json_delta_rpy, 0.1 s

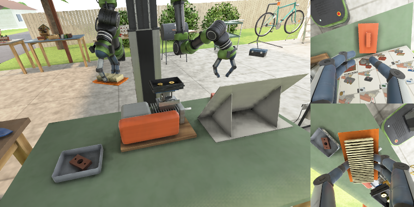R 535 -238 291, 3 0 -100, -84 54 -3, 49, tips 0 -35 145, 12 31 146, -12 31 146. L 483 361 207, 0 -1 -100, 35 94 -1, 32, tips 0 25 146, 12 -24 147, -12 -24 147. Base. Camera 1223 -143 532, -85 13 -52, 18 98 -6

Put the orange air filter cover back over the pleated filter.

{"right": {"position": {"x": 5.3, "y": 23.5, "z": 2.2}, "rotation": {"roll": -0.1, "pitch": -0.2, "yaw": 3.2}, "grip": 0.27}, "left": {"position": {"x": -1.5, "y": 5.2, "z": -22.3}, "rotation": {"roll": -0.5, "pitch": -0.1, "yaw": 0.9}}}
